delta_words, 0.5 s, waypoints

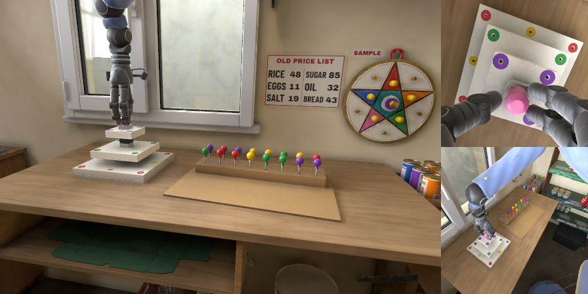R -327 164 958, 0 100 -1, 6 -1 -100, 30, tips 0 -27 176, 15 26 178, -15 26 178. Base. Camera 1196, 1 26 96, 100 -2 0

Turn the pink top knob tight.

R left 2 up 1 near 2 ccw 59 tipleft 1 close 1t500500500i500500500m500499500 B500500500
